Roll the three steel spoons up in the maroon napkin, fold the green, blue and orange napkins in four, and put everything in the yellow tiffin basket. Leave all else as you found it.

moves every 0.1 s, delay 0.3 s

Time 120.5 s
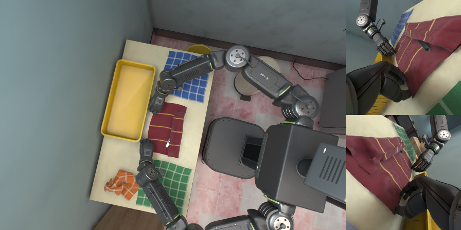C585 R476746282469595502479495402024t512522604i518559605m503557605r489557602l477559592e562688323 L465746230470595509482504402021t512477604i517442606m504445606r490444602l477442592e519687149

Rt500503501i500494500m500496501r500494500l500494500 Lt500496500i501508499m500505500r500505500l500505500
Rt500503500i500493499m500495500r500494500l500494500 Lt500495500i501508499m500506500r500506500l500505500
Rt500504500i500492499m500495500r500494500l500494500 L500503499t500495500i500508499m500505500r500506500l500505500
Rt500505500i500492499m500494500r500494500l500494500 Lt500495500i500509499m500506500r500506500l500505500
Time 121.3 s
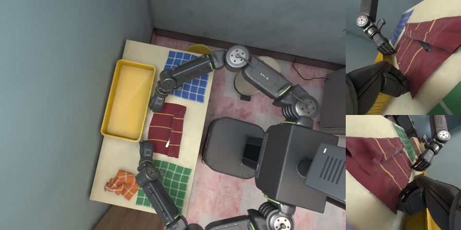C585 R476746282469595502479495402008t512529604i517553606m503546606r489541603l477543592e562688323 L465745230470595510482504402000t513467605i518452607m503459606r490458603l477455592e519687149

Rt500505500i500492499 Lt501491497i499506498m501504498
Rt500506500i500492499m500498500 Lt501487495i499509497m501505497
Rt500506499i500491498
Ri500493498m500498499 Lt501488495
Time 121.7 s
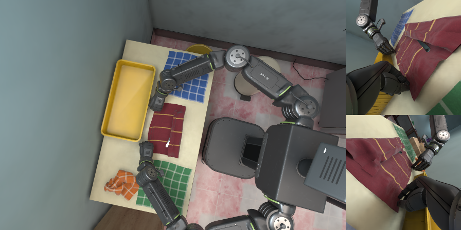C585 R476746282469595502479495402000t513534605i517549606m503539605r490538602l477540592e562688323 L465746230470595509482504402000t513464605i518456606m503461606r490462603l477460592e519687149

Rt500509497i500491497m501497498
Rt501513496i499490497m501496498
Rt501515495i499490497m501495498
hold
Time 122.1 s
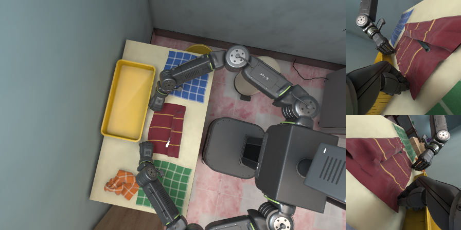C585 R476746282469595502479495402000t513536605i518545606m503539606r490538602l477540592e562688323 L465746230470595509482504402000t513463605i518457606m504461606r490462603l477460592e519687149

hold
hold
hold
hold
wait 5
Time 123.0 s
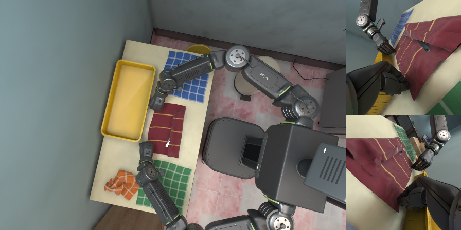C585 R476746282469595502479495402000t512537605i518543606m504538606r490538602l477540592e562688323 L465746230470595509482504402000t513463604i518457606m504461606r490462603l477460592e519687149

hold
hold
hold
hold
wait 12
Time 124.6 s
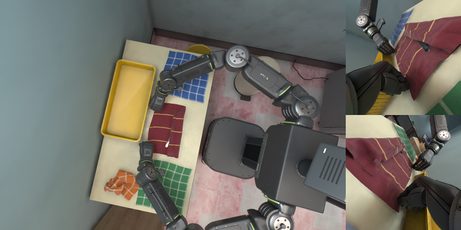C585 R476746282469595502479495402000t512537605i517543606m504538606r490538602l477540592e562688323 L465746230470595509482504402000t513463604i518457606m504461606r490462603l477460592e519687149

hold
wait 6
R502499500500500499500t502517494i499489496m500495497 L502499499499500499500t501486494i499510496
R503495500t503524490i499485494m501494496 L503496498t502479490i498514494m500507496
R505492500500500498500t503525489m501493496 L504492498499500498500t502478490
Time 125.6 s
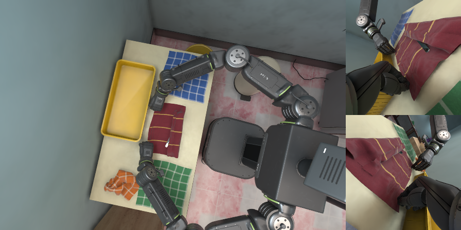C585 R476746282469595502479495402000t512537605i517543606m504538606r490538602l477540592e562688323 L465746230470595509482504402000t513463604i518457606m504461606r490462603l477460592e519687149

R506489499500500498500e500492501 L505489498
R506488498500500498500t503526488e499492500 L506487499500501498500i497514494
R505488498499500498500i501485493e499492499 L506488499500501498500e500491499
R505488498499499498500t499501500i502498500m498504500r500504500l500502500 L505489499500500497500t503481491e499492502
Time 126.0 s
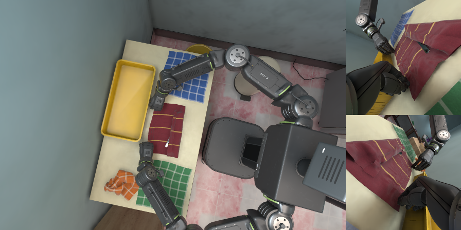C585 R477745282470596502479495402000t513537605i516543606m506538605r490538602l477540592e562687324 L466745230472596508482503402000t512460603i519458606m502463605r490462603l477460592e519686149

R505489499499499498500t499500499l500503499 L505489498t501504501i499500500m501496500r500496500l500496500e499492500
R504492499 L504493499499500498500
R503496500500500499500l500502500 L503495499t500504500l500497500
Rt500502499i500496499 Lt500502500
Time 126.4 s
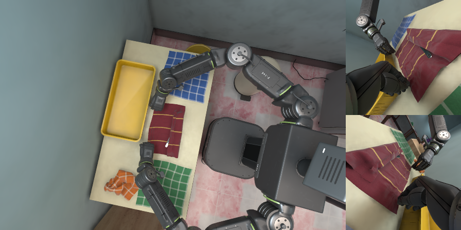C585 R478741282473596501480495402000t513537605i517545606m505540605r490540602l477541592e562684324 L467741229474596509481504402000t511459604i519458605m502462605r490462603l477460592e519684148

R501499500t500503499 Lt499500499i500503499
Lt500498499
Li500503499
Lm500499500
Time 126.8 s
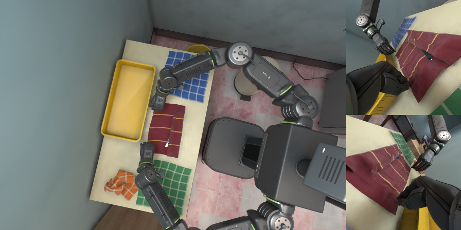C585 R479740282474597501480495402000t513536605i518544606m504541605r490542602l477544592e563683324 L468739229475597508481503402000t512463604i518456606m503460605r490458603l477456592e519682148

Rt500502499 Lt499498499
hold
hold
Rt500503499
Lm499499501
hold
Li500501500m499498501
Lt499499499
hold
Lt499499499m500499500
Li500502499
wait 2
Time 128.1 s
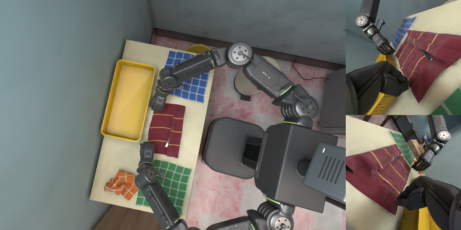C585 R479740282474597501480495402000t513536605i518544606m504541605r490542602l477544592e563683324 L468739229475597508481503402000t512462603i519456606m502459605r490458603l477456592e519682148

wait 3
Li499503500
hold
Lt499499500
hold
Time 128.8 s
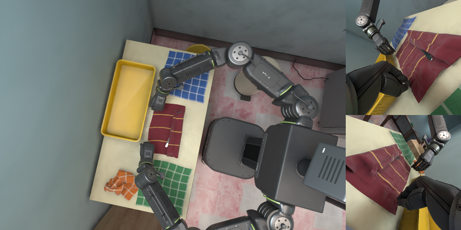C585 R479740282474597501480495402000t513536605i518544606m504541605r490542602l477544592e563683324 L468739229475597508481503402000t512462602i520456606m503459605r490458603l477456592e519682148

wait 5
Li500501500
Lt499499499
hold
hold
hold
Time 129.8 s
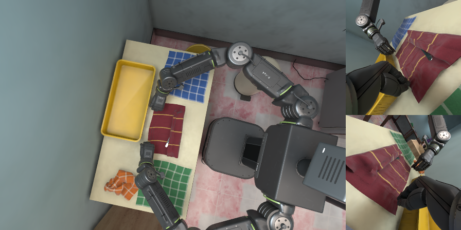C585 R479740282474597501480495402000t513536605i518544606m504541605r490542602l477544592e563683324 L468739229475597508481503402000t512462603i519458606m503459605r490458603l477456592e519682148

hold
hold
hold
hold
hold
Li499502499
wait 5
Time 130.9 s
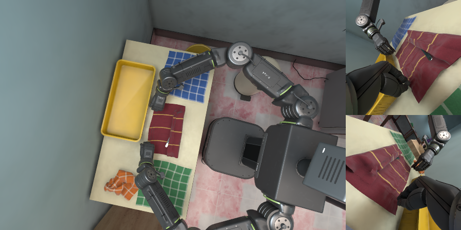C585 R479740282474597501480495402000t513536605i518544606m504541605r490542602l477544592e563683324 L468739229475597508481503402000t512462602i519457606m503459605r490458603l477456592e519682148

Ri500498499
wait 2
Rt500503499 Li499503499
Rt500503499
Rt500503499 Lt499499500
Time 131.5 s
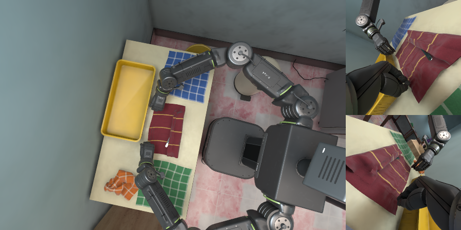C585 R479740282474597501480495402000t512535605i518542605m504541605r490542602l477544592e563683324 L468739229475597508481503402000t511462602i519457606m503459605r490458603l477456592e519682148

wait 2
Ri500501500
Rt500503498 Li500503499
R502500499500500499500t500498499i501505501m499504500r499504501l499504501 L502500500500500499500t499504501i500498501m500496501r500496500l499496501
R502501498500501497500t499488500i501514502m499512501r499513501l498513501 L502501500500500497500t499516502i501489502m499486502r500490500l499487501
R502502496499501495500t500480500i501522501m500521500r500522501l500520500 L503502500499501495500t499525501i500481500m500480501r500483500l500480500
R502503494499501493500t500481500i500521500m500516500r501517500l501517499 L503503500498501493500t500522500i500482500m501482500r500481500
R503503493499501492500i499509498m500512500 L503504500498502493500i499486498m501488499l501490499
R503504494499502491500t500496500i499506499m500505500r500504499l501505499 L504504501498502492500t501505500i499494498l500495499
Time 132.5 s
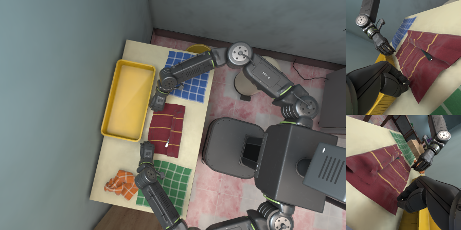C585 R479740281475597501479495402001t512531604i519545606m503546606r489547603l476549593e563683324 L468740229476597508481503402000t511466603i519453607m502454606r490454602l476451593e519683148

R503504494499502491500i499503499 L504504501498502492500m500498500
R503505494498502491500l500501500 L504504500498501491500l500499500
R503505494498502492500t501501500i500500499 L504505500498501492500t501499500
R503506494499501493500 L504506500498501493500
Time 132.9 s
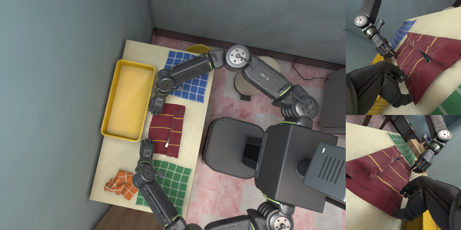C585 R480741280483599500478496403038t512513604i518563606m503564606r490564603l477566592e560684322 L469741229484599506480503402039t511487604i519435606m503435605r489435603l477434592e518684151

R502507496499501495500 L503507501498501495500t501499501i499500500
R502508497500501496500 L502508500499501496500
R501507498 L502508500
R501506499 L501506500
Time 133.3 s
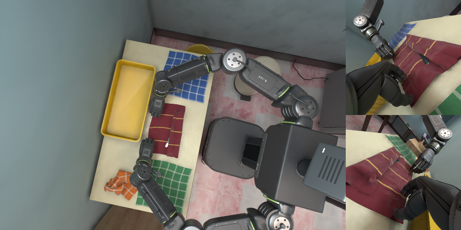C585 R481743278493600498475496403038t513514604i518565605m503564606r490565602l477567592e558685319 L470743229493600504479503402039t512487604i518435605m503435606r489435603l477433592e518686154

R502505499 L501505500
R502504500 L501503500
L501503500
R501503500 L501503500
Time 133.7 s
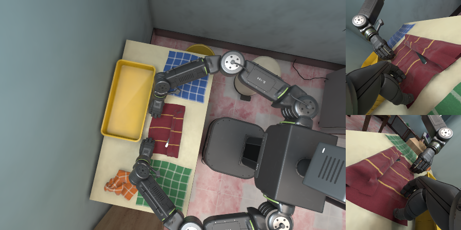C585 R481746277496600498474497403038t513514604i518564605m503564606r490565602l477567592e557686317 L471746229497600504478503403039t512486605i517435605m503435606r489435603l477433592e517688156

hold
Lt501499499
hold
hold
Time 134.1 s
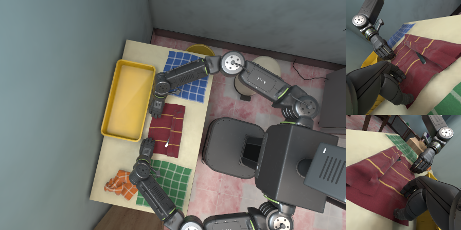C585 R481746277496600499474498403038t512514604i518564605m503564606r490565602l477567592e557687317 L471746229497600503478503402039t512487605i517435605m503435606r489435603l477433592e517688156

R502503500 L502502500
R504503500t502500501 L503502500
R507503499 L505502499t501498501
R509503499 L506502499
R511503499t504500500e505498507 L507502498t503498501
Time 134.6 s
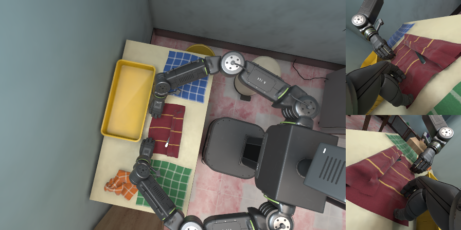C585 R481746277496600499474498403038t512514604i518564605m503564606r490565602l477567592e557687317 L471746229497600503478502403039t512487604i517435605m503435606r489435603l477433592e517688157

R512503499t506500500 L507502498
R512503498 L507502498
R511503498t507499501 L507502498t505499500
R510503498 L507502498t505500500
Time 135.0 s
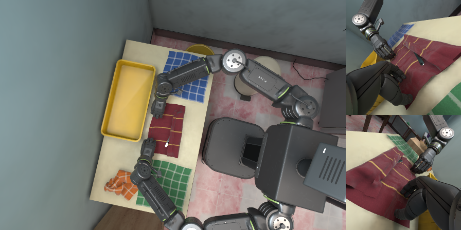C585 R483746277496600499474498403037t510515604i518564605m503564606r490565602l477567592e558686319 L472746229497600503478503402038t510486604i517435605m503435606r489435603l477433592e517688155

R509503499 L506502498
R508503499t507499500 L505502499t504501501
Rt507498500 L504502499
R505503500 Lt503502501
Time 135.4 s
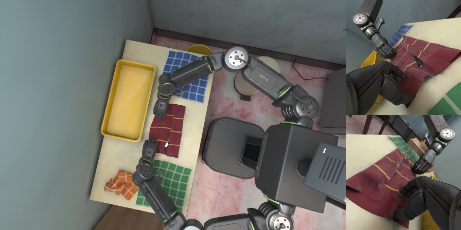C585 R486746276496600499474498403037t511515605i518564605m503564606r490565602l477567592e560685321 L474746229497600503478503403037t512484604i517435605m503435606r489435603l477433592e518687153

R503503500
Lt503502500
hold
Lt503503500
